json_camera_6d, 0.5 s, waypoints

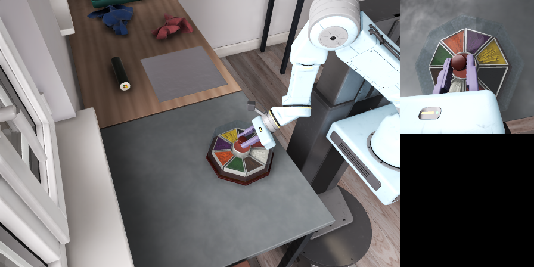R 136 12 1013, -81 49 32, -21 -75 62, 26. Base. Camera 865, 1 -65 -76
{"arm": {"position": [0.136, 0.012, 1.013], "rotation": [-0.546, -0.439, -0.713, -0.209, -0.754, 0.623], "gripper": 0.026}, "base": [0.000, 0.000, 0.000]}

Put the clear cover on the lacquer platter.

{"arm": {"position": [0.135, 0.009, 1.014], "rotation": [-0.551, -0.438, -0.711, -0.208, -0.753, 0.624], "gripper": 0.052}, "base": [0.000, 0.000, 0.000]}
